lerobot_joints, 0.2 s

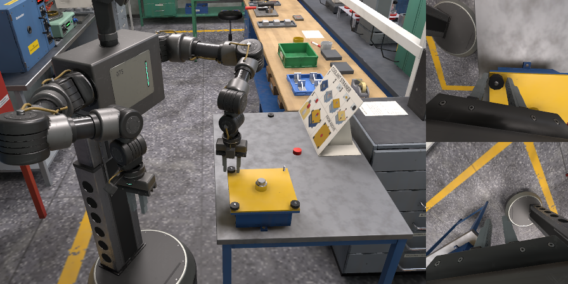R joints 114 54 -116 137 -76 5 71, 379 -336 1072, 0 0 -100, -99 -16 0, 23. L joints 92 11 -111 101 -70 -2 108, 476 87 961, 0 0 -100, 95 31 0, 39. Torso joints 840. Base. Camera 969 -945 1814, -41 74 -54, 88 47 -3
{"right_j1.pos": 113.9, "right_j2.pos": 54.3, "right_j3.pos": -116.1, "right_j4.pos": 136.9, "right_j5.pos": -75.6, "right_j6.pos": 4.8, "right_j7.pos": 71.0, "right_grip.pos": 21, "left_j1.pos": 92.0, "left_j2.pos": 10.9, "left_j3.pos": -110.5, "left_j4.pos": 101.1, "left_j5.pos": -70.1, "left_j6.pos": -1.9, "left_j7.pos": 107.6, "left_grip.pos": 35, "t1.pos": 840.4, "forward.pos": 0.0, "left.pos": 0.0, "turn_left.pos": 0.0}

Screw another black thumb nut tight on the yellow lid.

{"right_j1.pos": 113.5, "right_j2.pos": 54.4, "right_j3.pos": -115.6, "right_j4.pos": 136.8, "right_j5.pos": -75.9, "right_j6.pos": 4.8, "right_j7.pos": 71.0, "right_grip.pos": 21, "left_j1.pos": 91.9, "left_j2.pos": 10.9, "left_j3.pos": -110.6, "left_j4.pos": 100.9, "left_j5.pos": -69.9, "left_j6.pos": -1.8, "left_j7.pos": 135.5, "left_grip.pos": 0, "t1.pos": 840.7, "forward.pos": 0.0, "left.pos": 0.0, "turn_left.pos": 0.0}
